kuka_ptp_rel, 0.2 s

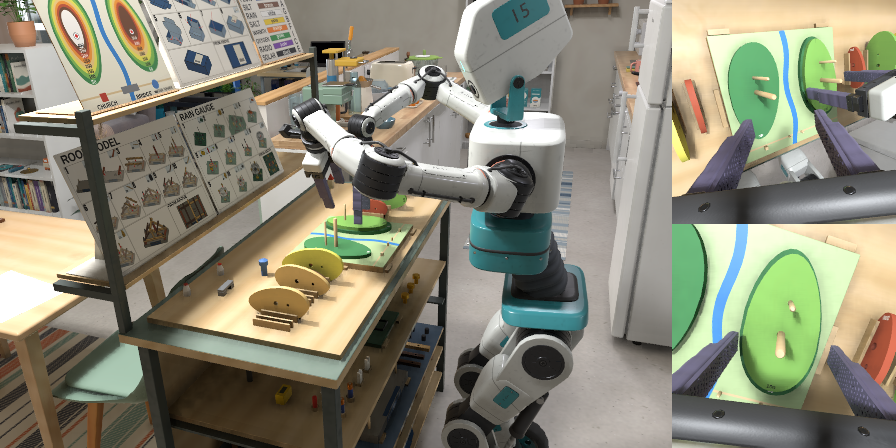R joints 118 24 -118 96 114 -72 59, 465 -99 939, 1 0 -100, 8 -100 0, 110. L joints 111 43 -94 90 -53 80 -136, 478 108 1075, -3 -49 -87, -5 -87 50, 74. Torso joints 326. Base. Camera 8 1482 1574, 30 -88 -38, -95 -31 -4

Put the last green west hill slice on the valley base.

R: PTP_REL {A1 3.72, A2 5.28, A3 -0.04, A4 5.00, A5 -1.00, A6 -1.07, A7 1.37}
L: PTP_REL {A1 -0.24, A2 -5.95, A3 0.84, A4 -2.04, A5 -0.43, A6 -1.74, A7 3.61}
L: GRIP(113.9)
